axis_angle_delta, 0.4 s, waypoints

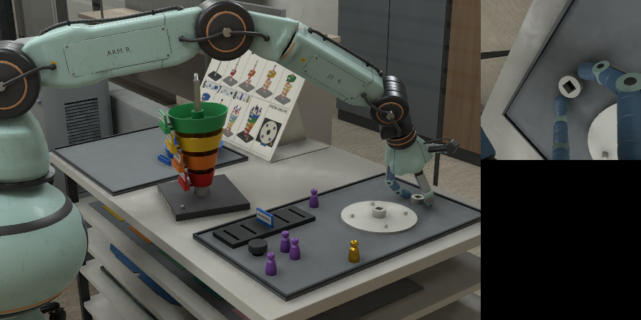R 725 -251 809, 48 5 -87, -87 -9 -48, 102, tips 0 -117 123, 26 15 146, -26 15 147. Base. Camera -327 -1188 1389, 51 79 -34, 83 -55 -3

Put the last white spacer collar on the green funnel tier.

position: 0.0 0.0 0.0; gripper: 9.7; thumb: 0.0 -0.1 -0.2; index: -0.4 -0.3 0.1; middle: 0.4 -0.2 0.1
base: 0.0 0.0 0.0
